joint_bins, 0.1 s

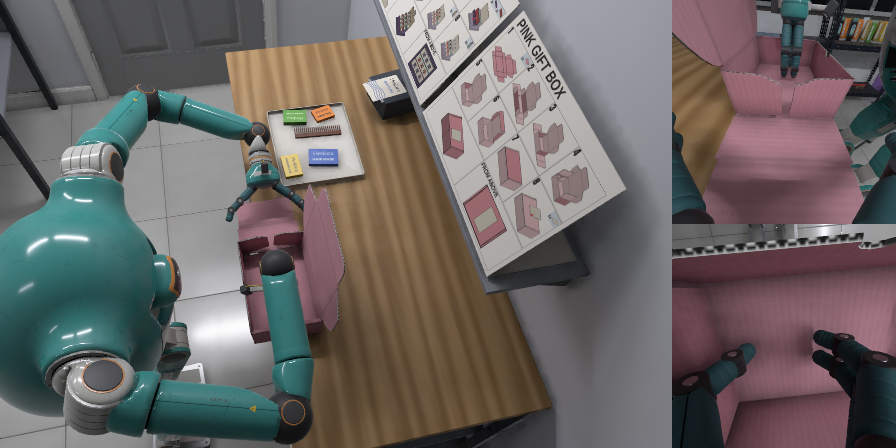R joints 85 37 -68 111 76 -91 2, 389 -10 847, 0 5 -100, 3 100 5, 58, tips 0 -38 146, 12 37 146, -12 37 147. L joints 28 70 -27 95 145 -66 -7, 403 225 867, -2 -95 -30, -100 1 2, 126, tips 0 101 126, 12 -102 129, -12 -102 129. Torso joints 446. Base. Camera 335 -531 2120, 16 49 -86, 98 -21 7

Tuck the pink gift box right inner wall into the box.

127 131 128 130 128 128 127 119 128 128 128 128 128 128 128 128 128 128 128 128 128 128 128 128 255 128 128 128 128 128 128 128 128 128 128 128 128 128
